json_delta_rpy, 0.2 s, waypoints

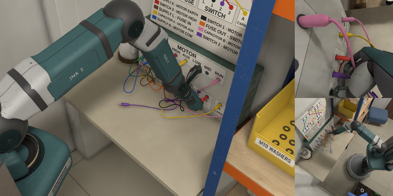R 657 -331 873, 88 8 -48, -34 -59 -73, 11, tips 18 28 106, 17 65 108, 7 44 74. Base. Camera -256 -394 1717, 69 19 -70, 28 -96 1

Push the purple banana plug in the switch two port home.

{"arm": {"position": {"x": 3.4, "y": 1.0, "z": 0.1}, "rotation": {"roll": -0.1, "pitch": -0.2, "yaw": 0.0}, "grip": 0.12, "thumb": {"thumb_x": 0.0, "thumb_y": 0.1, "thumb_z": 0.0}, "index": {"index_x": -0.1, "index_y": -0.5, "index_z": -0.2}, "middle": {"middle_x": 0.0, "middle_y": 0.1, "middle_z": 0.2}}}
